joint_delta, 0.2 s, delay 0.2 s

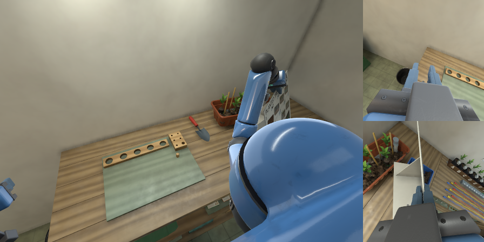R joints 57 46 104 -35 -110 -20, 303 -771 421, -17 -71 -68, -82 -27 50, 7. L joints 1 18 143 1 -103 -1, 555 223 374, 85 0 -53, 0 -100 0, 26. Torso joints 673. Base. Camera 96 -47 804, 57 -46 -68, -62 -78 0

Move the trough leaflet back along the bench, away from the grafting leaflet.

R503500496502504500493 L494500503494497501500 B530587499
